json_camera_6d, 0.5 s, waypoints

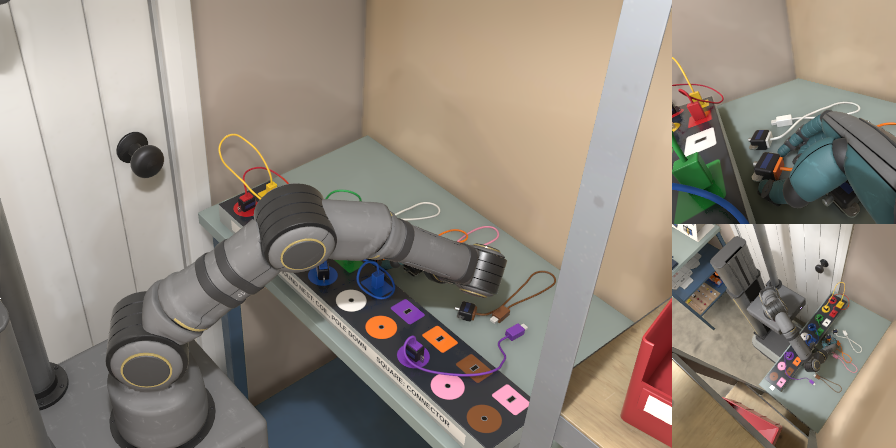R 66 52 1431, -81 33 49, 20 -63 75, 20, tips 13 17 104, 13 62 106, 5 37 63. Base. Camera 1838, 1 -76 -65
{"arm": {"position": [0.066, 0.052, 1.431], "rotation": [-0.556, -0.703, -0.443, 0.202, -0.631, 0.749], "gripper": 0.020, "thumb": [0.013, 0.017, 0.104], "index": [0.013, 0.062, 0.106], "middle": [0.005, 0.037, 0.063]}, "base": [0.000, 0.000, 0.000]}

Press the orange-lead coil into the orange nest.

{"arm": {"position": [0.066, 0.053, 1.432], "rotation": [-0.559, -0.704, -0.439, 0.204, -0.630, 0.749], "gripper": 0.012, "thumb": [0.013, 0.022, 0.105], "index": [0.013, 0.056, 0.106], "middle": [0.005, 0.037, 0.063]}, "base": [0.000, 0.000, 0.000]}
